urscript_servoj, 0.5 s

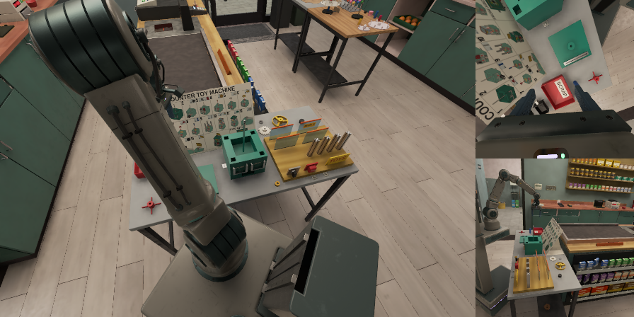R joints 13 22 -27 106 12 56 -66, 443 -271 266, -1 0 -100, -36 93 1, 79. Torso joints 568. Base. Head -62 53. Camera -42 84 768, 27 -53 -80, -89 -46 0
servoj([0.2313, 0.3755, -0.4769, 1.8432, 0.2038, 0.9782, -1.1602])
rq_move(72)
set_torso([0.568])
set_base([0.000, 0.000, 0.0000])
set_head([-1.0908, 0.9328])

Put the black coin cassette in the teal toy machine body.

servoj([0.2769, 0.6612, -0.3571, 1.5914, 0.2695, 0.9397, -1.2647])
set_base([0.000, 0.000, 0.0002])
set_head([-1.0897, 0.9327])
